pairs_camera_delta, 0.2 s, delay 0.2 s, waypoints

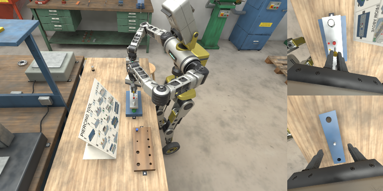R -100 -227 1366, -5 68 73, -100 1 -9, 79. L -70 -32 1088, -6 68 73, -96 -24 15, 12. Base. Camera 921, 5 -68 -73

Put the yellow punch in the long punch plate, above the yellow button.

R: position x=+1 y=+0 z=-1 rotation rx=-0.1 ry=+0.5 rz=+0.4 | L: position x=+0 y=+6 z=+7 rotation rx=-0.5 ry=-0.4 rz=-0.3 grip=-12 | base forward=+0 left=+0 turn_left=+0.0
